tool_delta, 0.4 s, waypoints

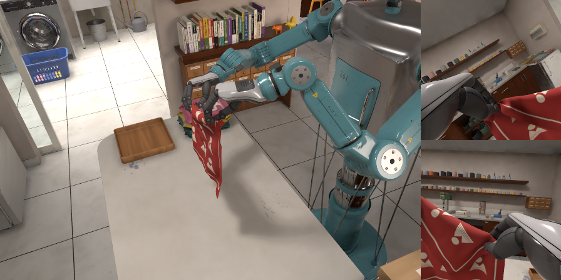R -89 557 885, -19 68 -71, -93 -36 -9, 0, tips 16 46 122, 19 57 125, 4 54 124. L -22 441 661, -51 85 11, 85 49 19, 0, tips 15 -41 124, 16 -56 125, 3 -53 124. Base. Camera 899, -4 61 79, 100 7 0

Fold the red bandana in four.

R501522473510481482500t502521489i501480491m501495497 L492516530497504498500t505473487i503518493m501507497
